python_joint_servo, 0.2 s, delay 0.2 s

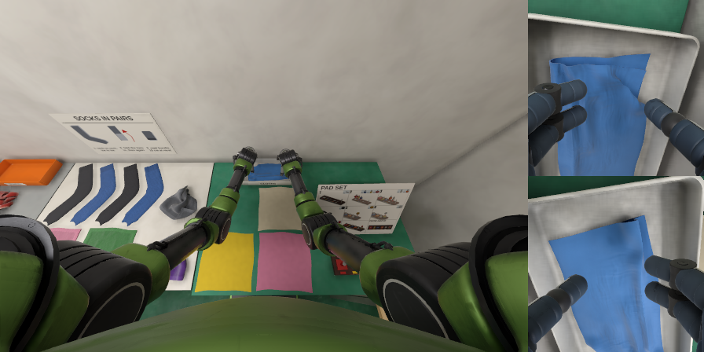R joints -12 22 66 -16 -42 -158, 685 -113 880, 12 0 -99, -99 4 -12, 45, tips 0 -32 146, 12 31 147, -12 31 147. L joints -16 25 60 -21 -40 -152, 701 79 883, 16 0 -99, 99 4 16, 46, tips 0 32 146, 12 -31 146, -12 -31 147. Torso joints 738. Base. Head 0 58. Camera 104 0 1729, 53 0 -85, 0 -100 0
right.servo_j([-0.217, 0.383, 1.146, -0.277, -0.740, -2.757])
right.gripper.move(0.045)
right.move_thumb(0.000, -0.032, 0.146)
right.move_index(0.012, 0.031, 0.147)
right.move_middle(-0.012, 0.031, 0.147)
left.servo_j([-0.274, 0.442, 1.056, -0.361, -0.693, -2.646])
left.gripper.move(0.046)
left.move_thumb(0.000, 0.032, 0.146)
left.move_index(0.012, -0.031, 0.146)
left.move_middle(-0.012, -0.031, 0.147)
torso.move(0.738)
base.move(0.000, 0.000, 0.000)
head.move(0.001, 1.013)

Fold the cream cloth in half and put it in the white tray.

right.servo_j([-0.211, 0.306, 1.273, -0.250, -0.808, -2.792])
right.gripper.move(0.043)
right.move_thumb(0.000, -0.031, 0.146)
right.move_index(0.012, 0.030, 0.147)
right.move_middle(-0.012, 0.030, 0.147)
left.servo_j([-0.312, 0.380, 1.162, -0.356, -0.769, -2.640])
left.gripper.move(0.040)
left.move_thumb(0.000, 0.030, 0.146)
left.move_index(0.012, -0.029, 0.146)
left.move_middle(-0.012, -0.028, 0.147)
